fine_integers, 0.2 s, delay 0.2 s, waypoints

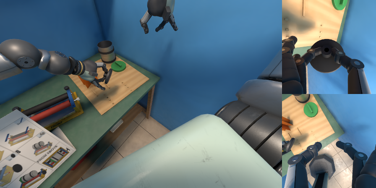R 538 -301 1220, 46 -6 -88, -14 -99 0, 33, tips 0 -26 145, 23 102 129, 0 24 147, -23 102 130. L 582 -49 1026, 33 -60 -73, 34 -65 68, 15, tips 0 12 144, 23 -77 145, 0 -21 146, -23 -78 145. Base. Head -27 54. Camera 120 -34 1415, 53 -27 -81, -45 -89 0
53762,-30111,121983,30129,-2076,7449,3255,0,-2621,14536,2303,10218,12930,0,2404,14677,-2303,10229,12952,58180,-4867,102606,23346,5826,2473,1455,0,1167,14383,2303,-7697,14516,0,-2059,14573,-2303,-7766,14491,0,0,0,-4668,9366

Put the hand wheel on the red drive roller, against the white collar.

53792,-30120,121967,30122,-2083,7441,3221,0,-2687,14538,2303,10221,12919,0,2326,14672,-2303,10167,13032,58952,5295,97785,20938,14035,-2436,29,0,-2412,11893,2303,-7712,14563,0,3334,10383,-2303,-7733,14505,14,15,1,-4668,9366
